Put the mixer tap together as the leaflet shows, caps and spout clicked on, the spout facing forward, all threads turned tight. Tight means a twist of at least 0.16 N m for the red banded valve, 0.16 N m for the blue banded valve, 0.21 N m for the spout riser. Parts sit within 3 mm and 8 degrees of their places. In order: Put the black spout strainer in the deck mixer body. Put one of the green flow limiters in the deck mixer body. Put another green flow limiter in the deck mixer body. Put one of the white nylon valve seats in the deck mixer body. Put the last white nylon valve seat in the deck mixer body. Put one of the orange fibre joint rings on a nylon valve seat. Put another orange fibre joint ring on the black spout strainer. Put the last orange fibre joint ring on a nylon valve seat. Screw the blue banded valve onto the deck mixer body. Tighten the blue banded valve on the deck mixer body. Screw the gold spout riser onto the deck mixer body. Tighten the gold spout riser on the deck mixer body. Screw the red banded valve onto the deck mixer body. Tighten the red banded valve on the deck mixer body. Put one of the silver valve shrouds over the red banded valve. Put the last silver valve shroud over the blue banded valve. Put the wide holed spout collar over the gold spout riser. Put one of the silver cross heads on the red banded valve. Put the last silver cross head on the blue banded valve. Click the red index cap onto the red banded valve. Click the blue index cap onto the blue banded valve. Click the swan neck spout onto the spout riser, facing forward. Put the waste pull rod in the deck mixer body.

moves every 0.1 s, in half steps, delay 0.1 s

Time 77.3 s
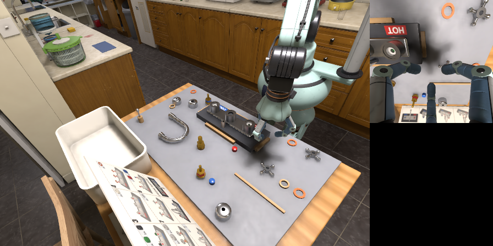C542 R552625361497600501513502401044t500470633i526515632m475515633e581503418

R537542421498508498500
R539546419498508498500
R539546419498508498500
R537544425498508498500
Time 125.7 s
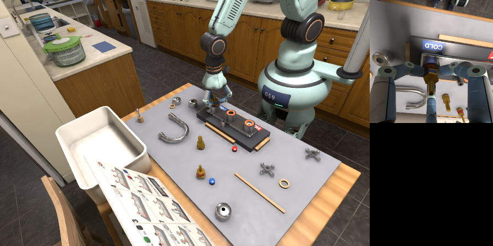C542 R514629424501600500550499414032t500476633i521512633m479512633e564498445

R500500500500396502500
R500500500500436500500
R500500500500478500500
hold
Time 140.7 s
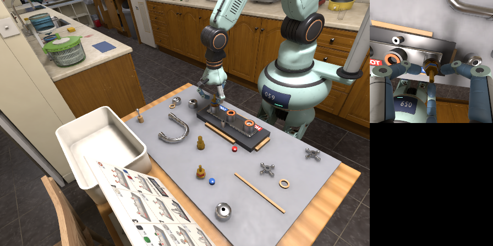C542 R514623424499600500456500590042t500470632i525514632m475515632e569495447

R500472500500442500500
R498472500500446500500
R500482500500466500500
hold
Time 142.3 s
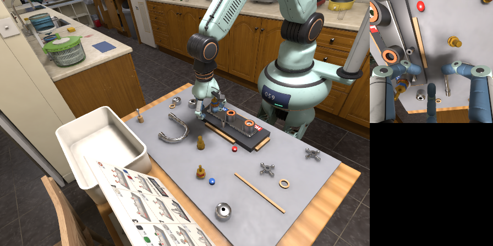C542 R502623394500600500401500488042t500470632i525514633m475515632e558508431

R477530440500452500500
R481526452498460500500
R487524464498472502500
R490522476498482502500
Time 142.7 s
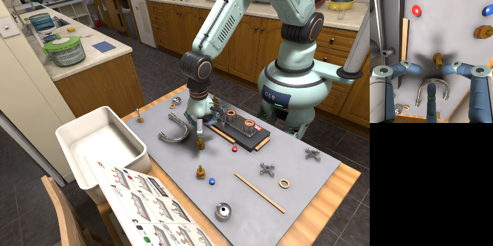C542 R497629382500600501411501455042t500470632i525514633m475515632e553517424

R494512488498490500500
hold
hold
hold
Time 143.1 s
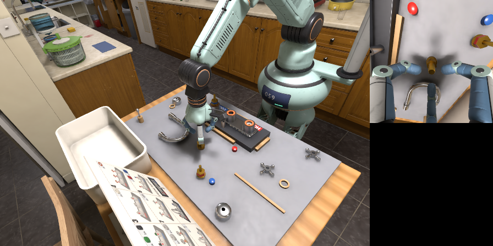C542 R496632379500600500414500450042t500470632i525514633m475515632e552519423

R498514500500522500500
R498528500500542500500
R498536500500550500500
R498538500500550500500
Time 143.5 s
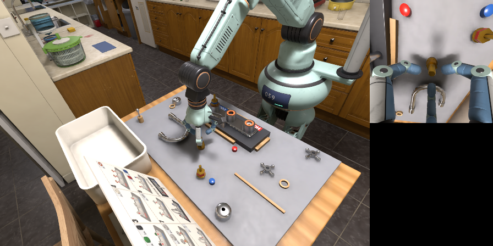C542 R496637380500600500404500474042t500470632i525514633m475515632e550521422

R498536500500534500500
R500534500500516500500
R500528500
R500522500
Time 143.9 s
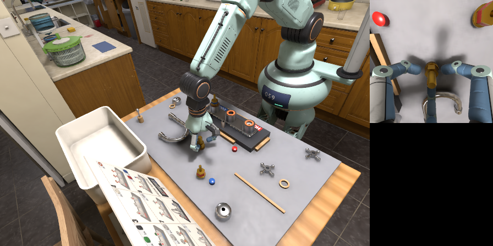C542 R495643379501600500400501490042t500470632i525514633m475515632e548526420

R500512500500500502500
hold
hold
hold
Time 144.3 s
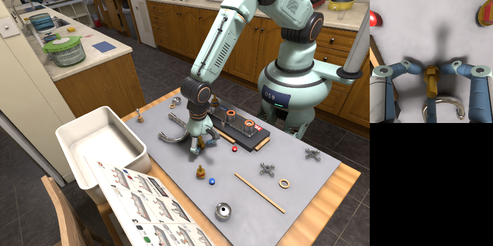C542 R495646379500600500400500490042t500470632i525514633m475515632e548526419

Rt500506500i496498500m504497500
hold
Ri496498500m504497500
Rt500503500i496498500m504498500
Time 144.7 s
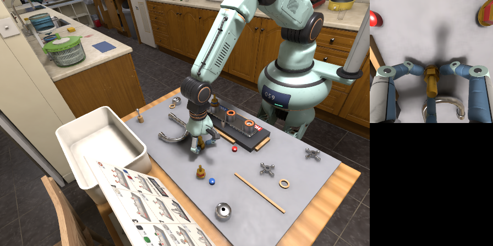C542 R495646379500600500400500490033t500476632i522513633m479512632e548526419

Ri496498500m504498500
Rt500503500i496497500m504498500
Rt500503500i496497500m504498500
Rt500503500i496497500m499500500
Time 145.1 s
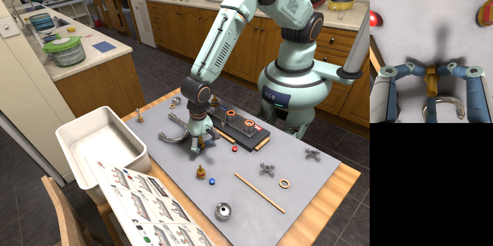C542 R495646379500600500400500490024t500479632i517510633m483510633e548526420

Rt500503500i499500500m499501500
Rt500504501
Rt500501499i495498497m505497498
Rt500505495i489493492m511493493
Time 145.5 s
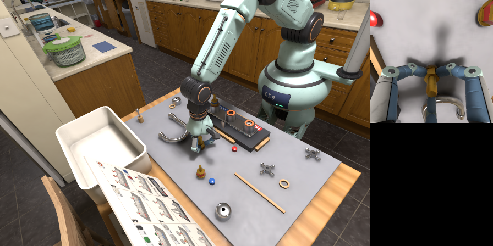C542 R495646379500600500400500490022t500482633i516509632m483510632e548526419

R500498500t500507494i486491490m514492491
R500486500i488493492m512494492
R504470502500496500500m512495493
R514460512500474500500
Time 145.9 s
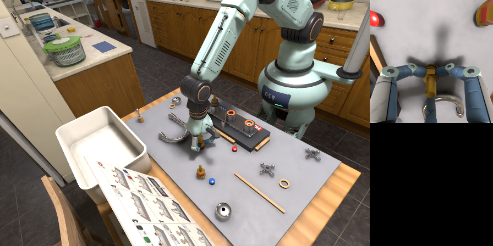C542 R496642380500600500401500489020t500482631i515509632m483508632e549524420

R526456522500450500500
R535458531500438500500t500508495i487492491m514494491
R543464535500434500500t500510494i486491490m516493490
R547468539502432498500t500511493i484490488m517492488
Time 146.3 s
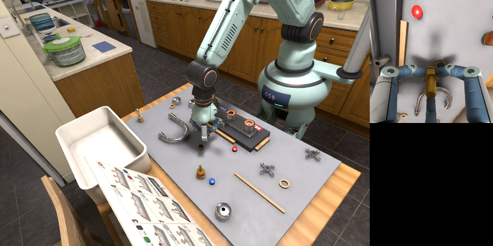C542 R504633387499600499418499442020t500482631i515509632m483508632e555513426

R547472541502432498500
R547474541500432500500m517493488
R547476539500432500500i485489488
R549478541502432500500
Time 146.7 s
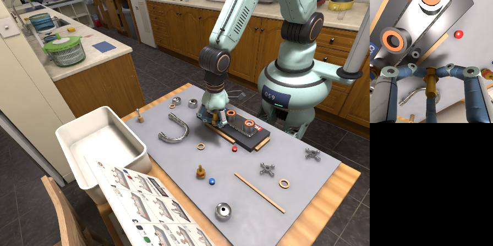C542 R514628394499600499453499412020t500482631i515509632m483508632e563504432

R549478541502432500500
R547480539502434500500
R545484537500438498500
R537492533500452498500
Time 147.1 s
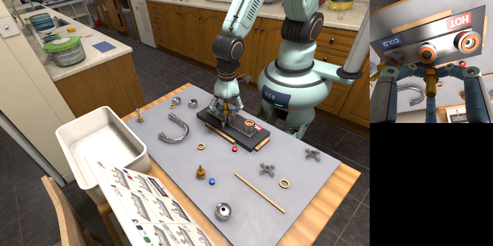C542 R526623404500600499506499400020t500482631i515508632m483508632e571497439

R528498524502466500500
R516500512502482500500
hold
hold
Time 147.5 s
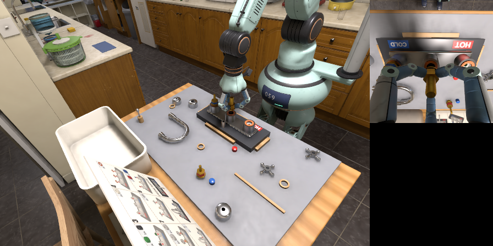C542 R529624406500600500517500401020t500482631i515508632m483508632e574495440

Rm518494488
hold
R500504502
R498508502
R498508500
